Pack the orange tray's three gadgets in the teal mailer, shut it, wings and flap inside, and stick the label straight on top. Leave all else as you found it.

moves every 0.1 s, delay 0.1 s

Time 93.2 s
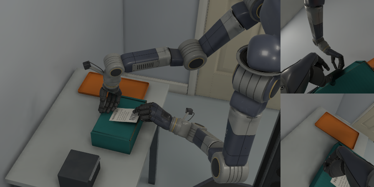C541 R460757517471585457514548586000t514539624i521548625m504546623r488548620l472553609e547703535 L496753506412541525539591488004t515469624i516442626m506456574r490460566l479461560e565723421

Li501505500e496499500
L501498500i501505500
Lt500497500i500502499
L501498500t501490498i501508497m500500498r500500498l500500499
L499494500t501483495i502514493m500500497r500500497l500500497
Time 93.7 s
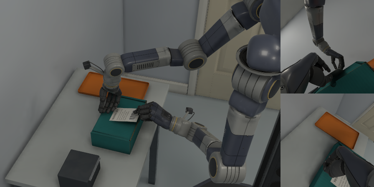C541 R460757516471585457514549586000t514539624i521548625m504547624r488549621l472553609e547703535 L496752506412541525539591488000t515466624i517450624m506456574r490460565l479461559e564723421

L497489500t502481493i503516492m500500497r500500497l501500497
L496486501m500500497r500500497
R501501500 L496485502t502484494i503515493m500500497r500500497l501499498
R500494504i501502500 L495484502m500500497l500500498
R498484510 L493483502m500500497r500500497l500500498
